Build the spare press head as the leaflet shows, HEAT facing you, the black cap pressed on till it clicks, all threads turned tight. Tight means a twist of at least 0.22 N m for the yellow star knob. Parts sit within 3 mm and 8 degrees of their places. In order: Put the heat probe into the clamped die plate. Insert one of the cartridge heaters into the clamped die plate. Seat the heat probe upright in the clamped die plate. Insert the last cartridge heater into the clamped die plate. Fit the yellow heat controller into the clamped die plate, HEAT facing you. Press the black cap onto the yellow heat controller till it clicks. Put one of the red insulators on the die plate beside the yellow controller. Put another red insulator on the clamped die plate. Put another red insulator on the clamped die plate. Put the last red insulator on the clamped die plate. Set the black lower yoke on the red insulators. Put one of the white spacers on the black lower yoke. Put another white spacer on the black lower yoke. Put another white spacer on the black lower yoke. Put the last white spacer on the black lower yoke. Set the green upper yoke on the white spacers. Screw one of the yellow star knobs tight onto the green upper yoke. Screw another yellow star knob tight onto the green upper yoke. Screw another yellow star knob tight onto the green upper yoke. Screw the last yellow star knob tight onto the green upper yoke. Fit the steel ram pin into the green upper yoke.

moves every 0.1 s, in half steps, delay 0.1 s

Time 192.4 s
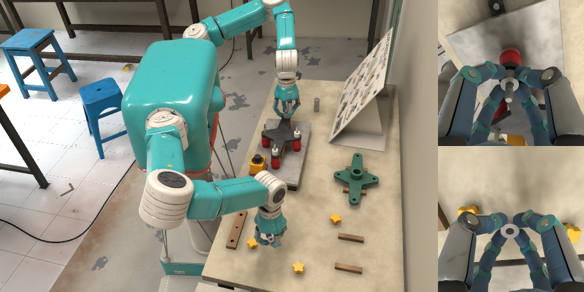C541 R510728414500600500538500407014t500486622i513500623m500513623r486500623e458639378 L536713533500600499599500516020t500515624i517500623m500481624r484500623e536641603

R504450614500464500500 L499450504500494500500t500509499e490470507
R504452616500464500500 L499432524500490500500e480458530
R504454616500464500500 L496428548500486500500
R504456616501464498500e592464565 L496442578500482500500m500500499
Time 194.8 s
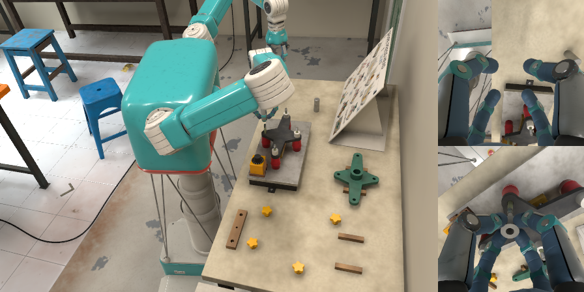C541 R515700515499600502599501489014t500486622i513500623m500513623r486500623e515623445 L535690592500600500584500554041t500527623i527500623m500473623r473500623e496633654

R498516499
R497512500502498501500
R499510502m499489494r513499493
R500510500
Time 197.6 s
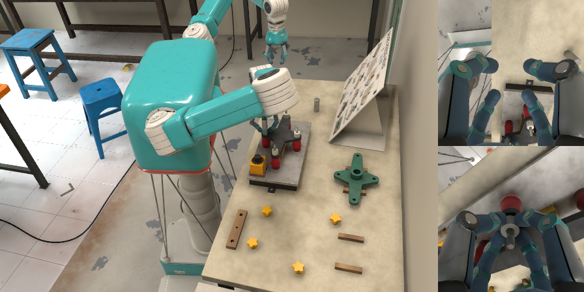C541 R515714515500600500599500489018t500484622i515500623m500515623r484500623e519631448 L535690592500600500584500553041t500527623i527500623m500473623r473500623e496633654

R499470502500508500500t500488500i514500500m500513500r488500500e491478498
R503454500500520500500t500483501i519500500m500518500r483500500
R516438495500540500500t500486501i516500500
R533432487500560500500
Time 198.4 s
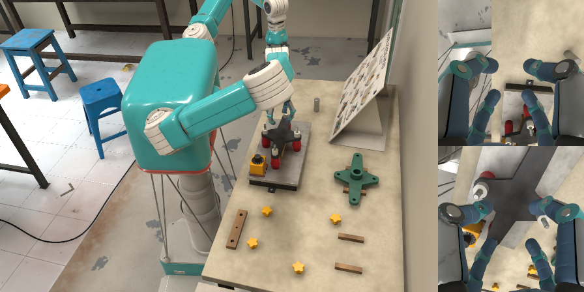C541 R529698510500600500575500434056t500465623i534500623m500534623r466500623e514622442 L535690592500600500584500553041t500527623i527500623m500473623r473500623e496633654

R586520470498572499500
R583526467500572500500
R579528462500572500500
R576530460498570499500
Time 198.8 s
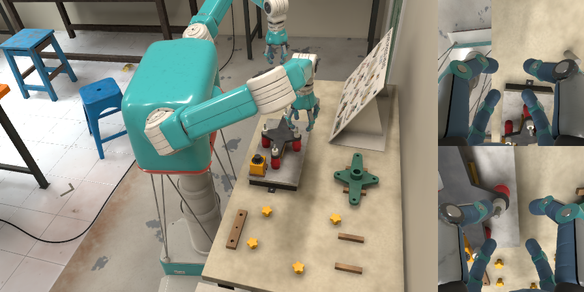C541 R547702503499600500531500405056t500465623i534500623m500535623r466500623e516625442 L535690592500600500584500554041t500527623i527500623m500473623r473500623e496633654

R574530456500570497500
R570532451500572497500e510524500
R567534445500572500500e510526500
R564534446500572500500
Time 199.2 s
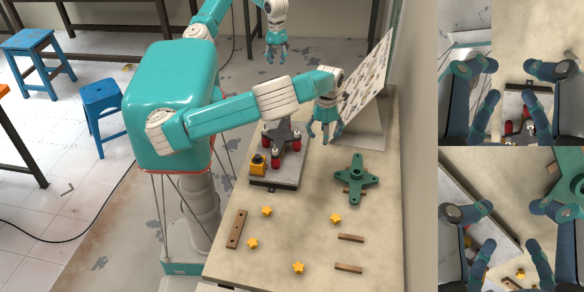C541 R563710493500600500478500402056t500465623i534500623m500535623r466500623e518631441 L535690592500600500584500553041t500527623i527500623m500473623r473500624e496633654

R562534442498572499500
R559534439498570499500
R554534438498568499500
R549532442500564497500
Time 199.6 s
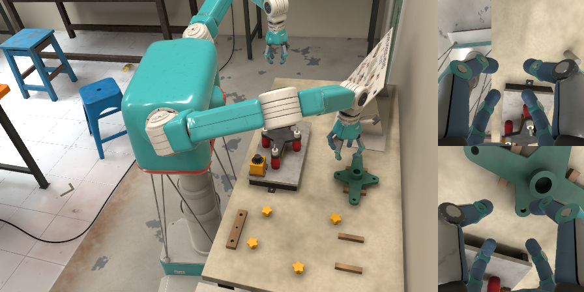C541 R577717481499600500432499427056t500465623i534500623m500535623r466500623e520639441 L535690592500600500584500554041t500527623i527500623m500473623r473500624e496633654

R538526453500552497500
R524516468500536500500
R511506483500518500500
hold
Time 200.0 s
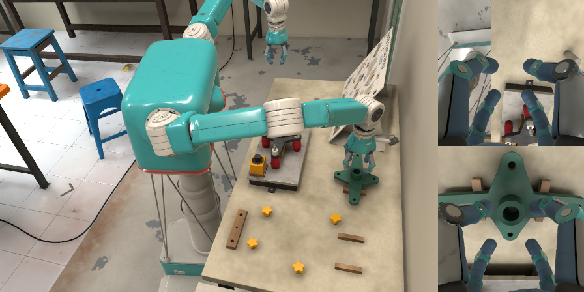C541 R584723472500600500411500454056t500465623i534500623m500535623r466500623e522646441 L535690592500600500584500554041t500527623i527500623m500473623r473500623e496633654

hold
hold
R498508503t500505500i495500500m500496500r504500500
R496522505t500506500m500495500r505500500
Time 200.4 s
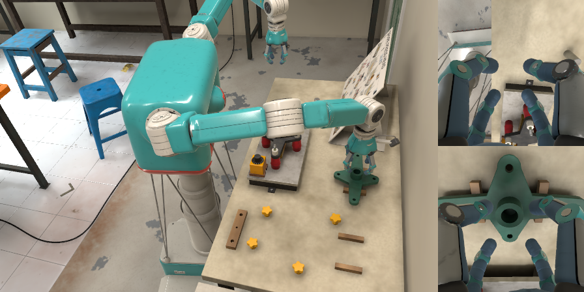C541 R585723471500600500411500455056t500466623i534500623m500535623r466500623e522647441 L535690592500600500584500554041t500527623i527500623m500473623r473500623e496633654

R495530504t500506500i495500500
R497530500t500506500i495500500m500495500r505500500
R499526502t500506500i495500500m500495500r505500500
R497522500t500506500i495500500m500495500
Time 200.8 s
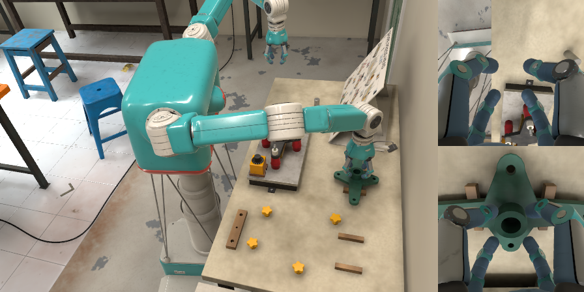C541 R584730472500600500411500455043t500473623i529500623m500529623r471500623e523650442 L535690592500600500584500553041t500527623i527500623m500473623r473500623e496633654

R497512500t500506500i495500500m500495500r505500500
R498506499t500501500i495500500m500495500r505500500
Rt500500499i499500500m500495500
R497500500t500504498i498500499m500498499r501500499
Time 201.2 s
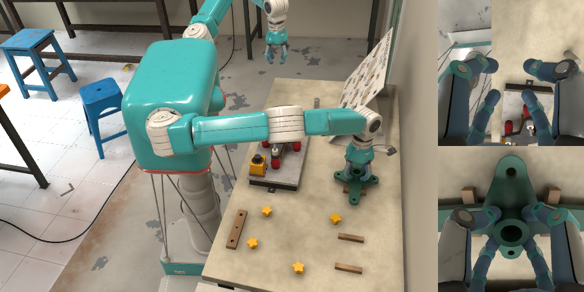C541 R584732472500600500411500455036t500476624i524500624m500525623r475500623e523652442 L535690592500600500584500553041t500527623i527500623m500473623r473500624e496633654

Rt500518492i479500490m500480491r520500491
Rt500530483i463500475m500465476r535500476
Rt500536474i456500462m500457463r543500464
Rt500535475i457500463m500457464r542500465
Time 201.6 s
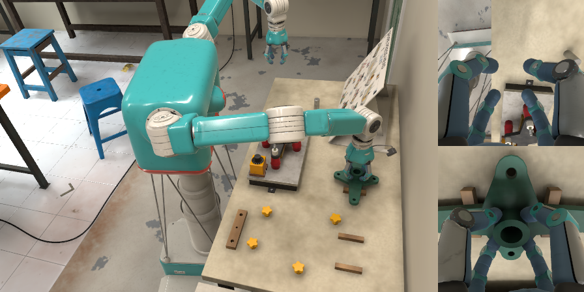C541 R584733472500600500411500455032t500478623i523500622m500523622r478500622e523653442 L535690592500600500584500553041t500527623i527500623m500473623r473500623e496633654

R497494500t500533476i457500464r541500466
R498482499t500532477r540500467
R497466500t500530480i458500468m500458467r537500471
R492434507t500530479i457500465m500457465r538500470
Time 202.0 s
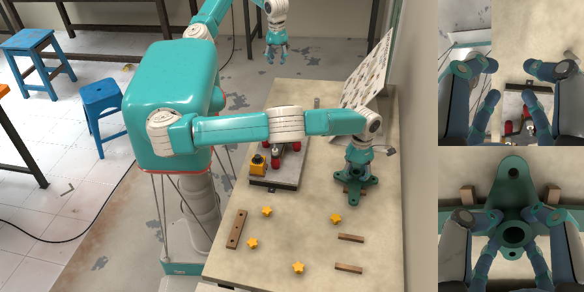C541 R584732472500600500411500454030t500480622i523500622m500524622r480500621e523652442 L535690592500600500584500553041t500527623i527500623m500473623r473500623e496633654

R481408515t500532478i456500463m500456463r539500468
R461392525e478410489
R441396538
R425410549
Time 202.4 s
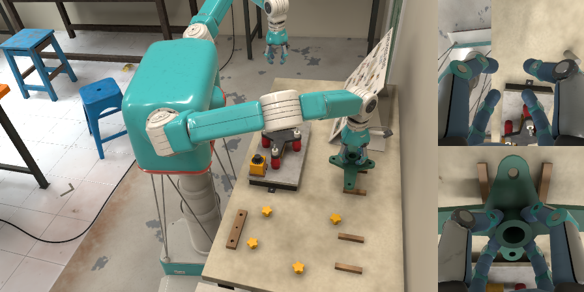C541 R578714476500600500411500455030t500480622i523500623m500524622r480500621e520640440 L535690592500600500584500553041t500527623i527500623m500473623r473500623e496633654

R415424556
R410436559
R407444560
R403454562500500500500
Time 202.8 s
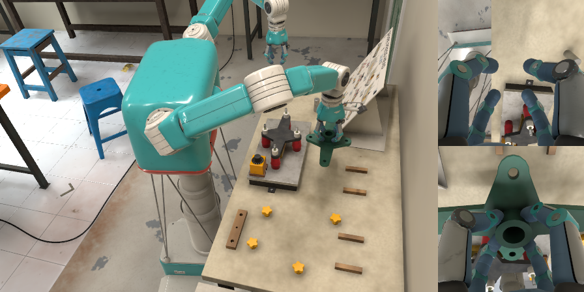C541 R560700488500600500411500455030t500480622i523500623m500524622r480500621e514623438 L535690592500600500584500553041t500527623i527500623m500473623r473500623e496633654

R402458563
R402462563t500531478i456501462m501456462r539501468e468448529
R402466563500498500500i456501462m501456462r539501468e468452536
R404474563i456501462m501456462r539501468e471458538
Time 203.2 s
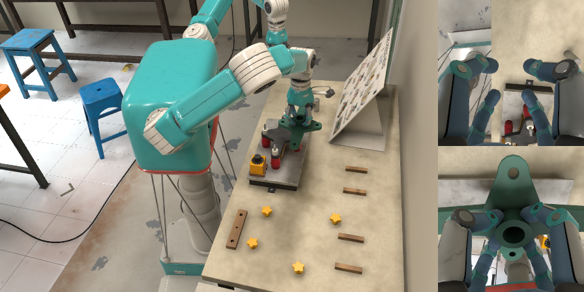C541 R540693501500600500411500455030t500480622i523500623m500524622r480500621e507611442 L535690592500600500584500553041t500527623i527500623m500473623r473500623e496633654

R411484558i456501462m501456462r539501468
R434498540i456501462m502456462r539501468
R462512524i456501462m502456462r539501468
R484508511i456501462m502456462r539501468
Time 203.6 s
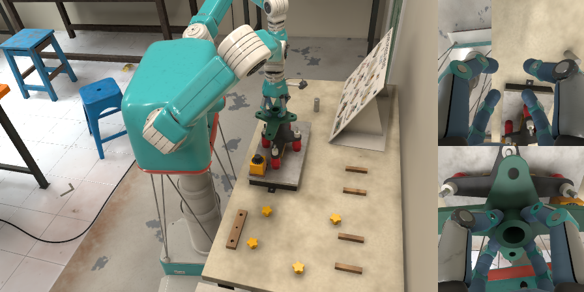C541 R524693511500600500411500454030t500480622i523500623m500524622r480500621e502604450 L535690592500600499584500554041t500527623i527500623m500473623r473500623e496633654

R495500504i456501462m502456462r539501468
R497494500501500498500i456501462m502456462r539501469
Ri456501462m502456462r539502469
Ri456501462m502456462r539502469
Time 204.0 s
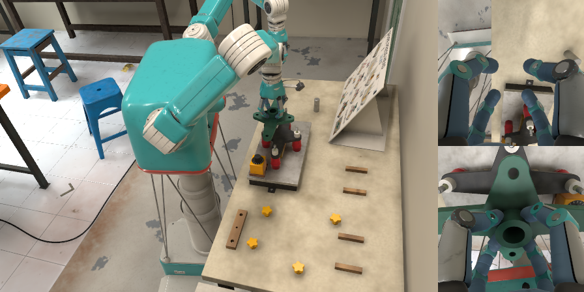C541 R522694512501600500411501454030t500480622i523500623m500524622r480500621e502604452 L535690592500600500584500553041t500527623i527500623m500473623r473500623e496633654

R500494500t501531479i456501462m502456462r539502469
R506498499498500499500i456502462m502456462r539502469
R510504497497500498500i456502462m502456462r539502469
R512508497497502498500t501531479i456502461m502456461r538502469
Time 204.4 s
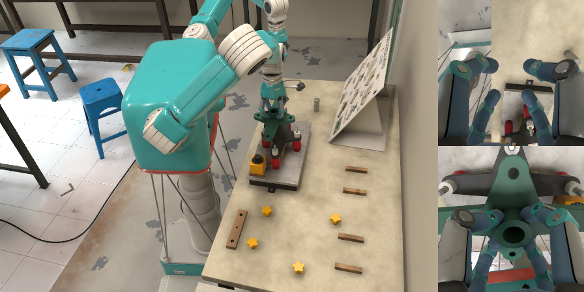C541 R523695512501600499411501454030t500480622i523500623m500524622r480500621e502604452 L535690592500600500584500553041t500527623i527500623m500473623r473500624e496633654

R514508498497502498500t501531479i455502461m502456461r538502469
R514506498495500496500t501531479i455502461m502456461r538502469
R511504498496500495500t501531479i455502461m502456462r538502469
R508504499t501531479i455502461m502456462r538502470
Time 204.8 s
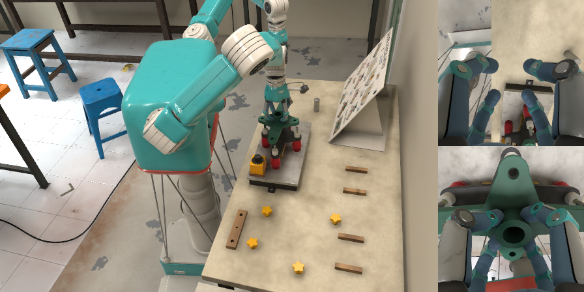C541 R527698511503600496411501454030t500480622i523500623m500524622r480500621e504606455 L535690592500600500584500554041t500527623i527500623m500473623r473500624e496633654

R506502499498500499500i455502461m503456462r538502470
R501504498i455502461m503456462r538502470
R497504500i455502460m503456461r538502470
R497506500i455502460m503456461r538502470
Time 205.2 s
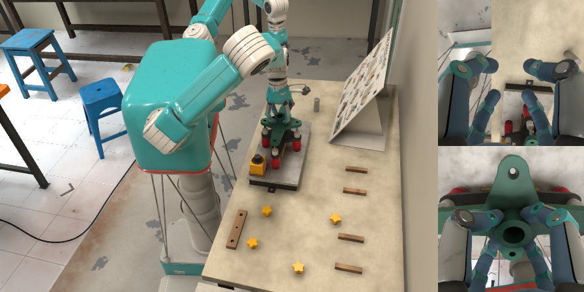C541 R528700511504600496411502455030t500480622i523500623m500524622r480500621e504607456 L535690592500600500584500554041t500527623i527500623m500473623r473500623e496633654

R497504500t501530480i455502460m503456462r538502470
R496504502t501530480i455502460m503456462r538502470
R494502501t501530480i455502460m503456461r538502470
Rt501530480i455502460m503456461r538502470
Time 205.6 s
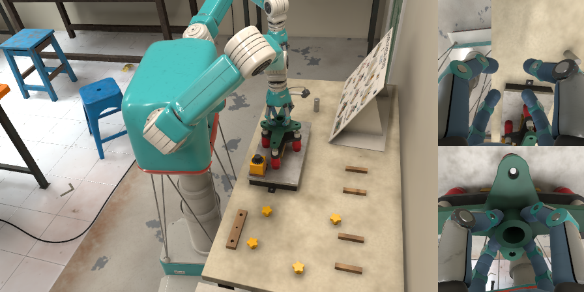C541 R528702511504600496411502455030t500480622i523500623m500524622r480500621e505608457 L535690592500600500584500554041t500527623i527500623m500473623r473500623e496633654

R497496500t501530480i456502461m503456461r538502471
Rt501530480i455502461m503456461r538502471
Rt501530480i455502460m503456461r538503471
Rt501530480i455502460m503456461r538503471
R496500502t501530480i455502460m503456460r538503471
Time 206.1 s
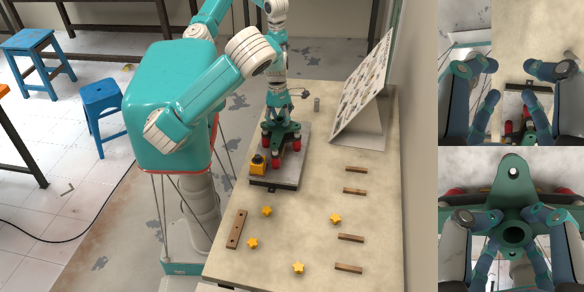C541 R528703511504600496411502455030t500480622i523500623m500524622r480500621e505608457 L535690592500600500584500553041t500527623i527500623m500473623r473500624e496633654

R496508502t501530480i455502460m503456460r537503471
R496508502t501530480i456502461m503456460r537503471
R496506502t501530481i456502461m503456461r537503472
R498504499502500504500t501530481i456502461m503456461r537503472
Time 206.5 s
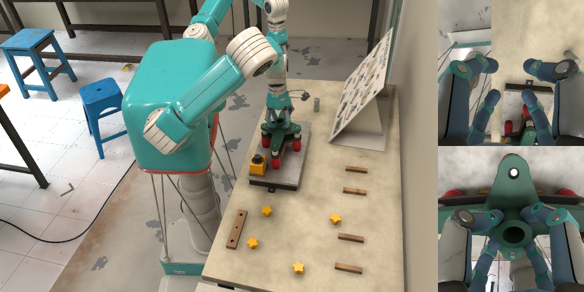C541 R528705511505600496411502455030t500480622i523500622m500524622r480500621e506609458 L535690592500600500584500553041t500527623i527500623m500473623r473500623e496633654

R501504498503500510500t501530481i455502461m503456460r537503472
R501502498t501530480i455502459m503456460r537503471
R500496500500500503500t501530480i455502459m503456461r537503472
Rt501530481i455502460m503456461r537503472
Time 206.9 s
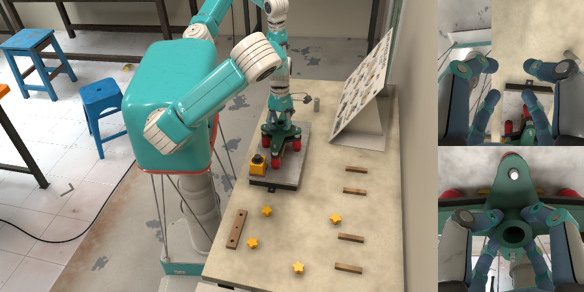C541 R528707511500600497411499455030t500480622i523500622m500524622r480500621e508612456 L535690592500600500584500553041t500527623i527500623m500473623r473500623e496633654

Rt501530480i456502460m503456460r537503472
R498500499t501523487i462502473m502463473r530502481
R497498500t500508497i485501494m502485494r512501496
R497496500t500499500i501500500m500500501r499500500
Rt500498500i501500500m500502500r498500500
R498496499t500497500i502500500m500503500r497500500
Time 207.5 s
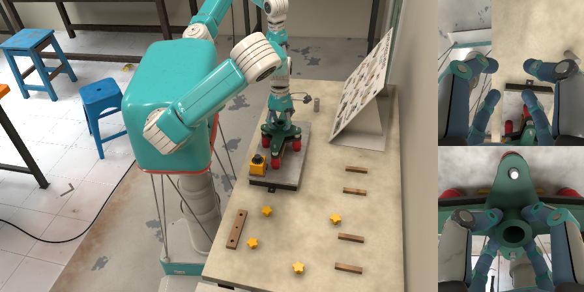C541 R528707511500600497411499455034t500478623i525500623m500525623r478500622e508612456 L535690592500600500584500554041t500527623i527500623m500473623r473500623e496633654

R498492499t500497499i503500499m500503499r497500499
R498488499t500492500i506500500m500506500r492500501
R497476498500498500500i505500500m500505500
R496464489500494500500i503500500m500503500
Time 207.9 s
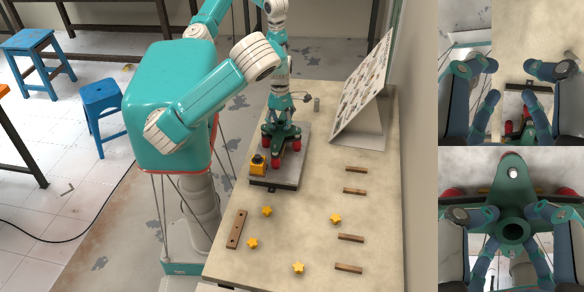C541 R528705511500600497411499454044t500472623i529500623m500530623r473500622e508611456 L535690592500600500584500554041t500527623i527500623m500473623r473500624e496633654

R493468462502482501500i501500500
R491482433502466501500
R488494408500454500500e484494412
R484500395501448498500e476498399
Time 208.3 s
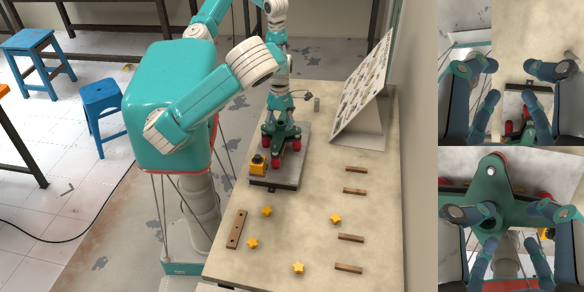C541 R527700498500600498424499436049t500469623i531500623m500531623r469500623e505608441 L535690592500600500584500553041t500527623i527500623m500473623r473500623e496633654

R482502391502446501500e471508390
R483504387502446501500e465516391
R485506388500444500500
R484506389500444500500
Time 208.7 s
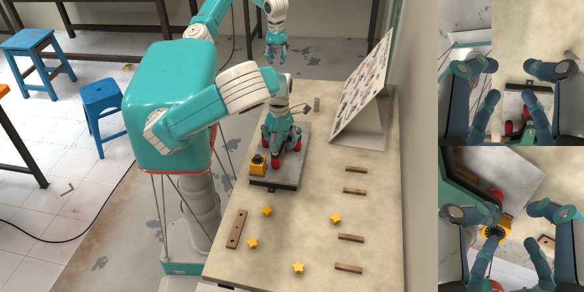C541 R524701477501600499450500413049t500469623i531500623m500531623r469500623e499610423 L535690592500600499584500553041t500527623i527500623m500473623r473500624e496633654

R484508389499444502500
R484510389500444500500
R484514389500444500500e427536414
R485516391499444502500e424536425
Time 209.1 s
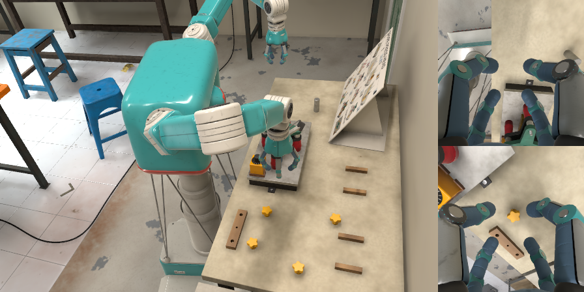C541 R521704453501600500489500401049t500469623i531500623m500531623r469500623e487617401 L535690592500600499584500554041t500527623i527500623m500473623r473500623e496633654

R486522396499446502500e428540435
R487528405499450502500e436540449
R489532432500460500500e457530467
R493530460500472500500
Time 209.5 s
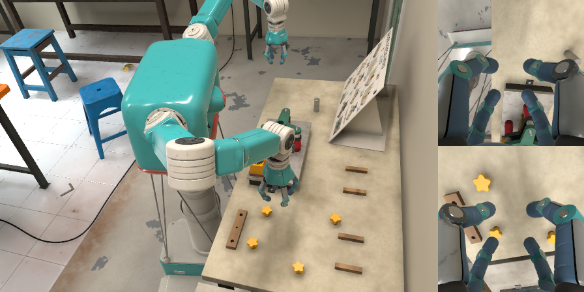C541 R518709432500600500527500404049t500469623i531500623m500531623r469500623e471625386 L535690592500600500584500553041t500527623i527500623m500473623r473500623e496633654

R498516483500484500500
R500504497
hold
hold
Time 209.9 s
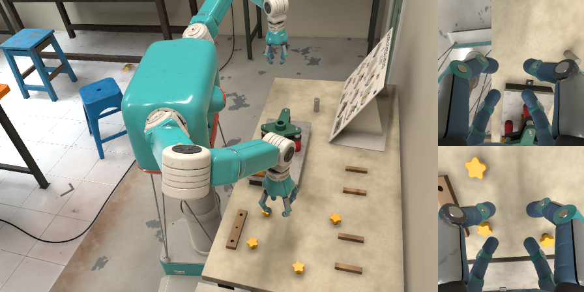C541 R518713429500600500536500407049t500469623i531500623m500531623r469500623e468628384 L535690592500600500584500554041t500527623i527500623m500473623r473500623e496633654

hold
hold
B500500496
B500500485
B500500468
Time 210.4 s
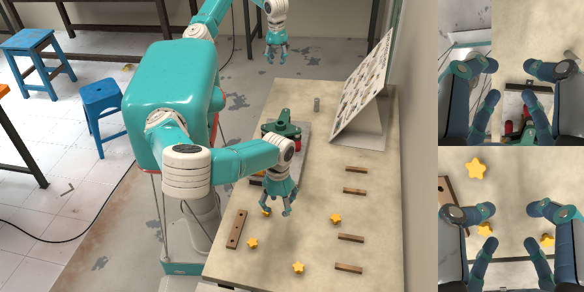C541 R517713428500600500536500407049t500469623i531500623m500531623r469500623e468628384 L535690592500600500585500553041t500527623i527500623m500473623r473500623e496633654

R497498498 B500499453
R497498498 L500498497 B500498442
L502498497 B500497433
R498498499 B500496429
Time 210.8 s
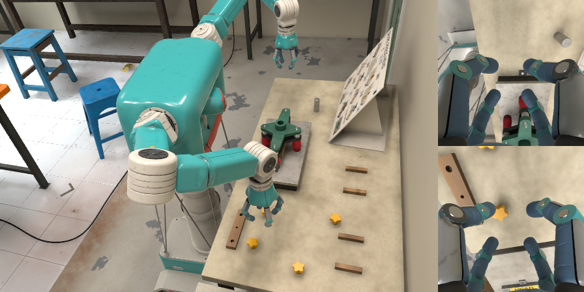C541 R503713420500600500522500403049t500469623i531500623m500531623r469500623e452628383 L544690579500600499591500541041t500527623i527500623m500473623r473500623e512633647

B500494431
B500491437
B500490446
B500488460
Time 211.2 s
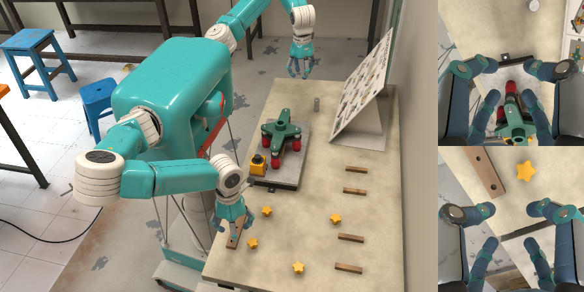C541 R483713411500600500503500400049t500469623i531500623m500531623r469500623e424628385 L554690559500600500598500522041t500527623i527500623m500473623r473500623e537633632

R502498501 B500486475
L499498502 B498485490
R502496501 L498498503 B488485499
B473485500
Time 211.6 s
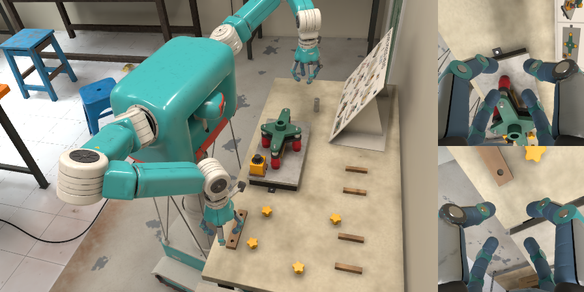C541 R478713410500600500498500400049t500469623i531500623m500531623r469500623e415628388 L556691555500600500598500518041t500527623i527500623m500473623r473500624e544633626

R492494507 B462488488
L492494504 B460489483
B467490483
B481490481
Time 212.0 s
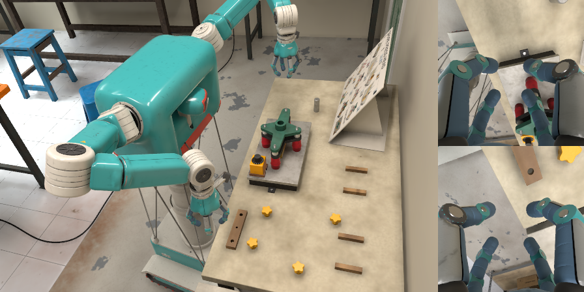C541 R467713419501600500502500400049t500469623i531500623m500531623r469500623e408628393 L539690567500600499598500522041t500527623i527500623m500473623r473500624e526633637

B494490483
B501491498
B502491523
B501491545
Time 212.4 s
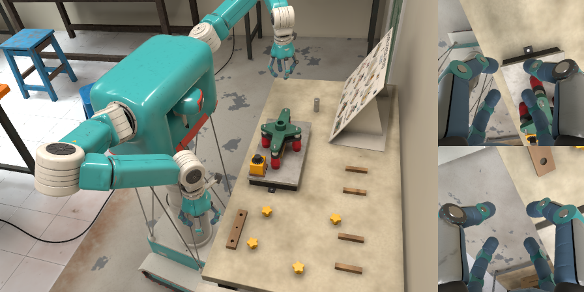C541 R463713419500600500501500400049t500469623i531500623m500531623r469500623e400628396 L537691566500600500598500520041t500527623i527500623m500473623r473500624e523633637

R498494503 L494496505 B501492558
R503498500 B502494565
B502494575
L500498503 B502495579
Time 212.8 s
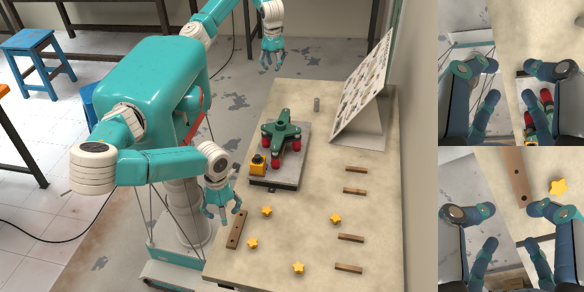C541 R481713427500600500517500402049t500469623i531500623m500531623r469500623e420628393 L529690583500600500593500536041t500527623i527500623m500473623r473500624e506633649

B502498574
B502500570
B501502566
B501504556
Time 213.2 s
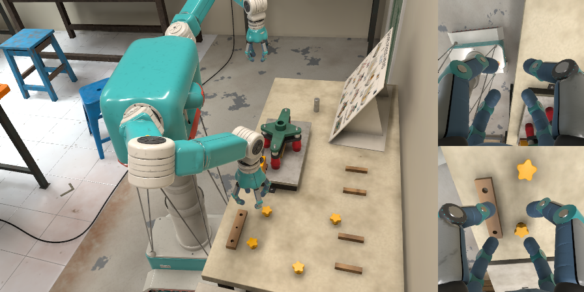C541 R502713439500600500538500407049t500469623i531500623m500531623r469500623e450628393 L515690603500600499583500555041t500527623i527500623m500473623r473500624e479633663

B501506543
L501498498 B501507529
L501498498 B501508514
R497498498 L500496497
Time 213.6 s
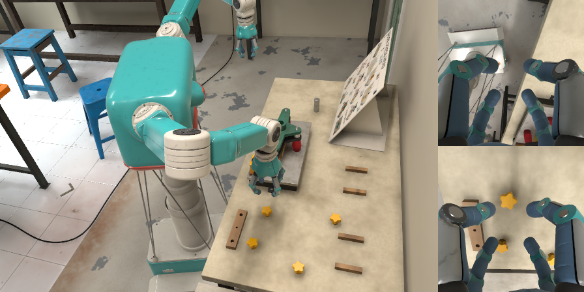C541 R512713447500600500548500412049t500469623i531500623m500531623r469500623e468628396 L507691611500600499577500564041t500527623i527500623m500473623r473500624e461633667

hold
hold
hold
hold
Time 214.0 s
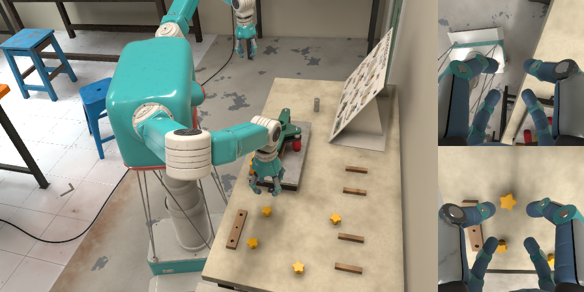C541 R511713447500600500548500412049t500469623i531500623m500531623r469500623e469628396 L507690611500600500577500564041t500527623i527500623m500473623r473500624e460633667

hold
hold
hold
hold
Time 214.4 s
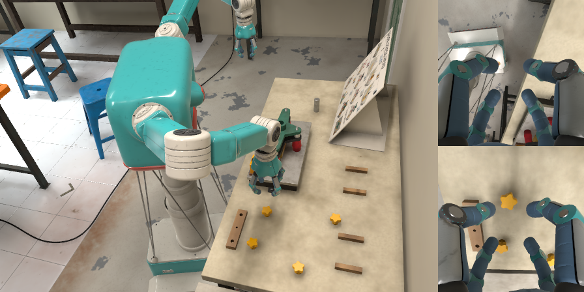C541 R511713447500600500548500412049t500469623i531500623m500531623r469500623e469628396 L507690611500600500577500564041t500527623i527500623m500473623r473500624e460633667

R497512498500494500500 B500500500
R495528496500486500500
R490544493500478500500
R492556491500474500500
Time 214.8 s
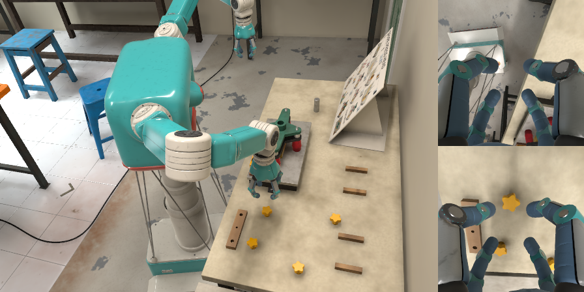C541 R510717447500600500554500416049t500469623i531500623m500531623r469500623e469629396 L506690611500600500577500564041t500527623i527500623m500473623r473500624e459633667

R494552491500476500500e512530494
R493536492500482500500
R495516496500490500500
hold
